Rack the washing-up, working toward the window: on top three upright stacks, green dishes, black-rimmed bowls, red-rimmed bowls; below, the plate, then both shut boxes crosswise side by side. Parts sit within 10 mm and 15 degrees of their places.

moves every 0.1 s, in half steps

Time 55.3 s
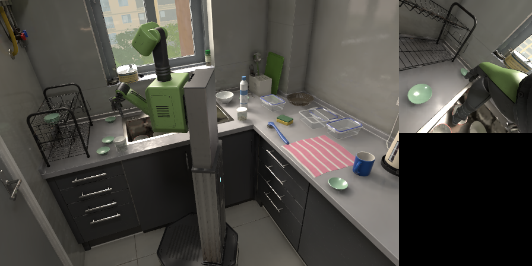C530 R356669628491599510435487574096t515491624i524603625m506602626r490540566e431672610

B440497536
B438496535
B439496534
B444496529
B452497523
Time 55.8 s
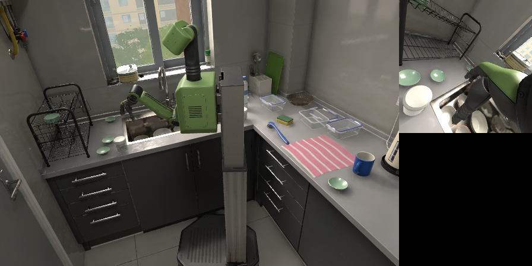C530 R376668610490599509426486566096t515491624i524603625m506602626r490540566e452672601

B463497517
R497504503 B477498510
R496504501 B490498501
B497498490
R496502499 B496498477
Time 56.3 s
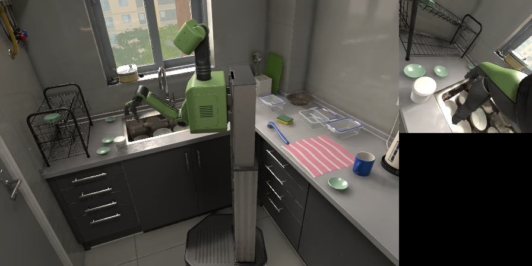C530 R383669608490599509426487566096t515491624i524603625m506602626r490540566e462672599

B492498463
R507496502 B488498449
B485499437
B483499428
R500500500500500500500 B482499423
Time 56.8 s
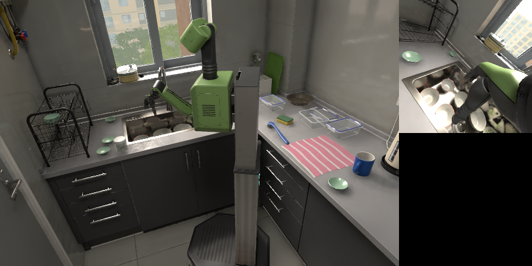C530 R412669631492599511440486579096t515491624i524603625m506602626r490540566e484672606

B481499421
R502500499 B482500421
B483500424
B485499432
B487499445
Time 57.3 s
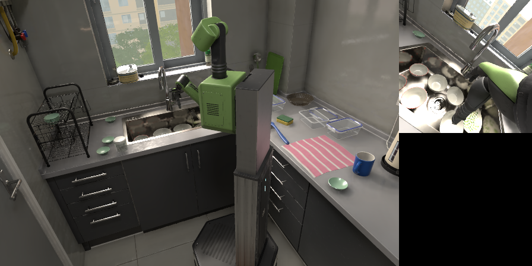C530 R452669650495599513461486591096t515491624i524603625m506602626r490540566e516672608

B490499458
R497500500 B494499474
R497500500 B500499486
B512499486
B527498475
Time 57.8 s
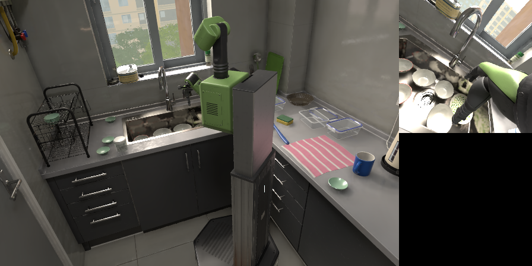C530 R467668658496599513472486595096t515491624i524603625m506602626r490540566e528672609

B541498465
B551498459
B556498452
B555498449
B549498453
